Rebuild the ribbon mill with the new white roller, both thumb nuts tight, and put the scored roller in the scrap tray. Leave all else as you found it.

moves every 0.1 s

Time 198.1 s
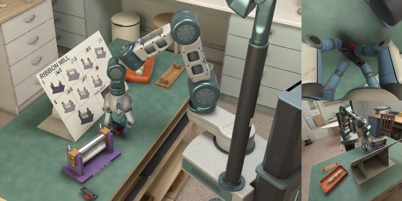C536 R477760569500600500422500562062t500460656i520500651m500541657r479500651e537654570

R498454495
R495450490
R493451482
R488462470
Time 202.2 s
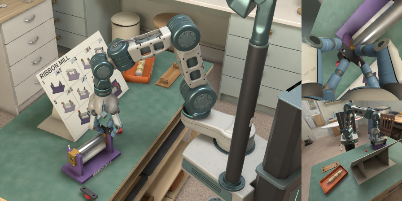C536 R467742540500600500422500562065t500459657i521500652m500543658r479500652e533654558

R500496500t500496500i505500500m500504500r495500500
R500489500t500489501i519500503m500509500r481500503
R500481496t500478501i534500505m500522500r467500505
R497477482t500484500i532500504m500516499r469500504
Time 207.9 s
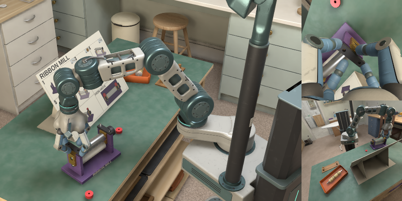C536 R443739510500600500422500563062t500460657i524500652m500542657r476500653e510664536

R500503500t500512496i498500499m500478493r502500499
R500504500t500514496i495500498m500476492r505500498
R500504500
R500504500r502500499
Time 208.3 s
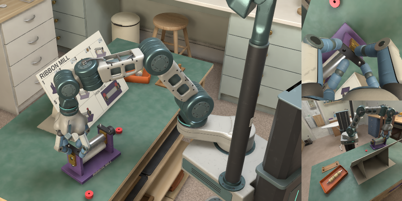C536 R443740510500600500422500563062t500461657i520500651m500542657r480500651e510664536

R501505501t500513496i500500501m500477492
R501505501t500512497i502500501m500479493r498500501
R500505500
R500504500t500511497i503500501m500480494r497500501
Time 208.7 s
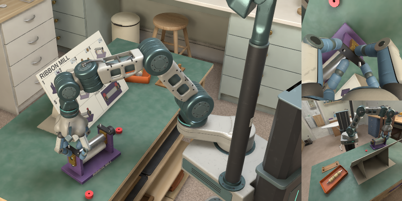C536 R443743510500600500422500563062t500460657i522500652m500541657r478500652e510664536

Rm500481494
R500500500
hold
R500500500
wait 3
Rt500506498m500489497
R500499500t500501500m500499500
R500498500t500498500i502500500m500502500r498500500
R500496500t500496500i504500500m500504500r496500500
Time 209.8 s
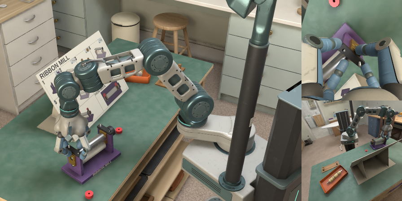C536 R443742510500600500422500563065t500459657i524500652m500543658r476500652e510664536

R500489500500497500500t500491500i516500503m500509500r484500503
R502483498500491500500t500492500i519500504r481500504
R507480488500475500500t500497500i517500504m500502500r483500504
R512481478500458500500i511500502r489500502
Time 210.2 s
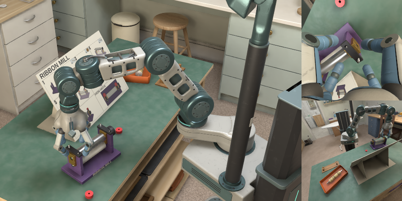C536 R444736509499600500412500548081t500451657i541500656m500551658r459500656e511663536

R515489472501449500500i507500501r493500501
R516498471501447499500r496500501
R516505471500447499500
R514510473500447500500
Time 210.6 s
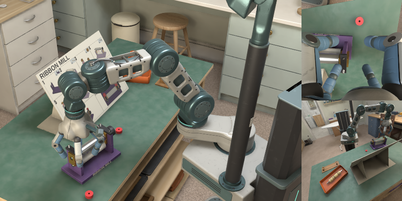C536 R451734496500600500404500473078t500452657i547500657m500549658r452500657e514663532

R513516477500447500500r499500500
R511521480500447499500
R508526484500447499500
R507530487500447500500
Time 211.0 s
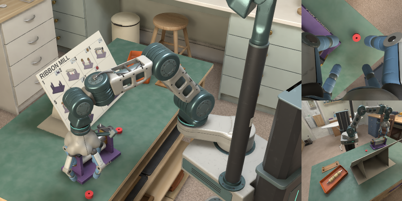C536 R456743488500600500451500413078t500452657i548500657m500549658r452500657e514665528

R506533491500447500500
R503534494499449500500
R502531497499458500500
R501525499500470500500
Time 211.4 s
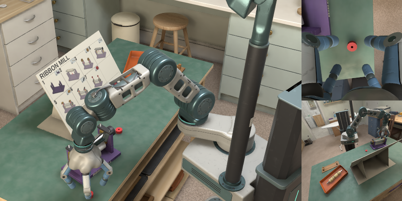C536 R458757485501600500521500402078t500452657i548500657m500549658r451500657e512669526

R501513500500484501500
R500504500
hold
hold
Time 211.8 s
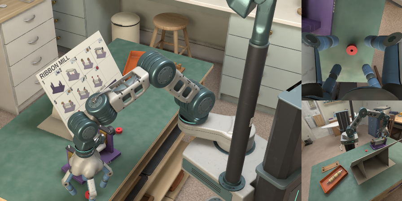C536 R458760485500600500535500406078t500452657i548500657m500549658r451500657e511670526

R500508500t500506500i495500500m500494500r506500500
R500516500t500512500i489500500m500488500r512500500
R500518500t500512500i489500500m500488500r512500500
R500515500t500512500i489500500m500488500r512500500
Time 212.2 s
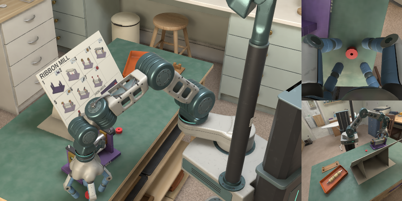C536 R458766485500600500534500406058t500462657i539500657m500539658r461500657e510671525

R500508501t500512500i489500500m500488500r512500500
Rt500512500i489500500m500488500r512500500
R500500500t500512500i489500500m500487500r512500500
Rt500505500i489500500m500488500r511500500
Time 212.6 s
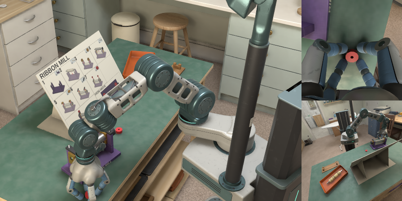C536 R458768485500600500534500406030t500477658i527500657m500525658r474500657e510672525

Rt500505500i494500500m500494500r505500500
Rt500501500i496500500m500499499r505500500
Rt500504498i497500498m500494497r504500498
R500498500t500508496i490500495m500487494r511500495
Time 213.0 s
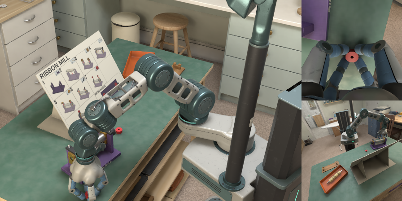C536 R458768485500600500534500406023t500479658i522500658m500522658r479500658e510672525

R500490500500498500500t500512494i483500491m500480490r517500490
R500479501500494500500i483500491m500480490r518500490
R500468502500486500500r517500491
R498459503500478500500
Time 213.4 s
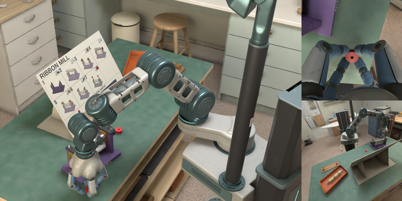C536 R458760485500600500544500410021t500480657i521500656m500520657r481500657e512669526

R495455508500471500500i484500492
R492455513500466499500
R487460521500464499500
R483467529501463500500
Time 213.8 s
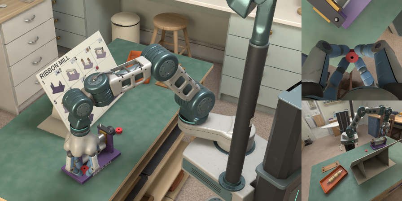C536 R454741490500600499580500440020t500480657i521500656m500520657r481500657e513666531

R479477536501463500500
R477486540500464500500
R476491541500467500500
R478493537500471500500
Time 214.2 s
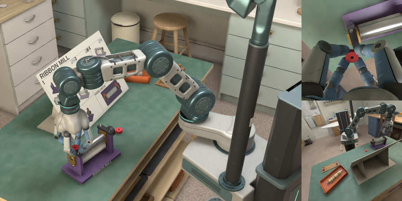C536 R444733507500600500599500488020t500480657i521500656m500520657r481500657e509667538

R484500527500478500500
R489506518500486500500
R495505509500493500500
R498501503500498501500
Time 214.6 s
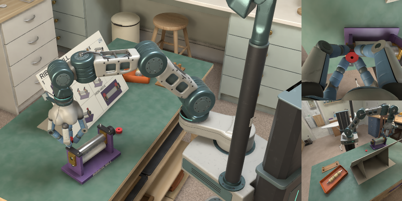C536 R439734515501600500599499511020t500480657i521500656m500520657r481500657e506670542

R500500500
hold
R500500499
R500502498
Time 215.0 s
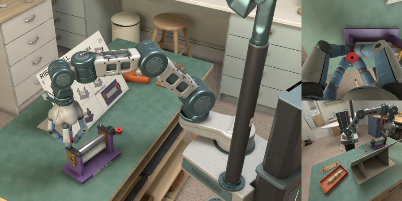C536 R439735515500600500599500511020t500480657i521500656m500520657r481500657e506670542

R499504497
R499504497
R499504499
R500504500
